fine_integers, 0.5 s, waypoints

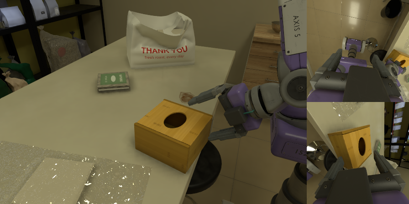R 285 -386 130, -13 -77 -62, -11 -61 79, 94. L 428 -33 335, 0 0 -100, 0 -100 0, 94. Camera 743 -326 456, -78 -34 -53, -40 91 1
28549,-38621,13008,22308,-1929,-937,9400,42847,-3339,33452,31412,-1,-4,9400

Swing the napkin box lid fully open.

28259,-40778,12979,22309,-1931,-932,9400,42783,-3387,33470,31416,0,-1,9400
